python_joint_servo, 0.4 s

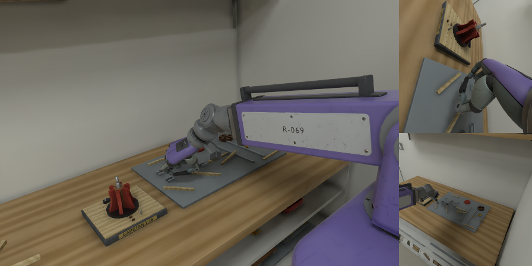R joints 2 78 8 31 -45 -85, 642 44 58, 34 -22 -91, 51 86 -2, 19, tips 15 20 106, 17 76 105, 7 33 73, -8 29 67, -17 31 59. Torso joints 698. Base. Camera -27 439 498, 76 -54 -37, -60 -79 -7
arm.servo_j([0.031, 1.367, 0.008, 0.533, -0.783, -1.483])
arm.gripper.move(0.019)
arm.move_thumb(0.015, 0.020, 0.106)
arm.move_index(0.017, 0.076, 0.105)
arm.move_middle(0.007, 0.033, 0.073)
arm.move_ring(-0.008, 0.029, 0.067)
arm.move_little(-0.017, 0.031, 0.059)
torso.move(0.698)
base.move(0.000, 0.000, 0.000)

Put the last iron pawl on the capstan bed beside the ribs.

arm.servo_j([-0.133, 1.391, 0.013, 0.636, -0.924, -1.689])
arm.gripper.move(0.004)
arm.move_thumb(0.015, 0.024, 0.105)
arm.move_index(0.017, 0.073, 0.104)
arm.move_ring(-0.008, 0.029, 0.066)
arm.move_little(-0.016, 0.031, 0.060)
